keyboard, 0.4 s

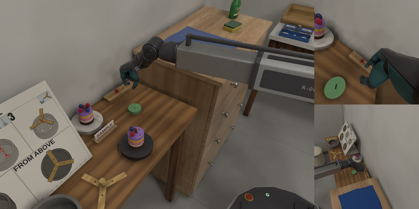R -99 610 833, 0 100 0, -83 0 56, 12, tips 15 26 122, 15 70 123, 7 36 87, -8 32 78, -18 32 70. Base. Camera 1495, 2 65 76, 100 -3 0

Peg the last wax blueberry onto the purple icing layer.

> a11 f20 w80 e2
